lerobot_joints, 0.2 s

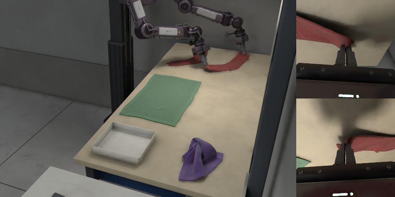R joints 20 4 -62 76 21 -74 68, 489 24 846, 42 -11 -90, 45 89 9, 2. L joints 33 5 10 46 -8 -59 -8, 672 306 849, 35 -2 -94, 8 100 1, 3. Torso joints 873. Base. Camera 1020 -1910 1737, -38 78 -50, 90 44 0
{"right_j1.pos": 19.6, "right_j2.pos": 4.3, "right_j3.pos": -61.5, "right_j4.pos": 75.8, "right_j5.pos": 21.4, "right_j6.pos": -74.1, "right_j7.pos": 67.8, "right_grip.pos": 2, "left_j1.pos": 33.0, "left_j2.pos": 5.1, "left_j3.pos": 9.6, "left_j4.pos": 46.0, "left_j5.pos": -7.6, "left_j6.pos": -58.7, "left_j7.pos": -8.2, "left_grip.pos": 3, "t1.pos": 873.2, "forward.pos": 0.0, "left.pos": 0.0, "turn_left.pos": 0.0}

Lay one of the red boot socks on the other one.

{"right_j1.pos": 13.7, "right_j2.pos": 5.3, "right_j3.pos": -52.5, "right_j4.pos": 84.0, "right_j5.pos": 17.0, "right_j6.pos": -73.0, "right_j7.pos": 65.2, "right_grip.pos": 0, "left_j1.pos": 35.1, "left_j2.pos": 5.4, "left_j3.pos": 6.2, "left_j4.pos": 47.6, "left_j5.pos": -5.6, "left_j6.pos": -69.5, "left_j7.pos": -7.3, "left_grip.pos": 0, "t1.pos": 873.2, "forward.pos": 0.0, "left.pos": -0.1, "turn_left.pos": 0.0}
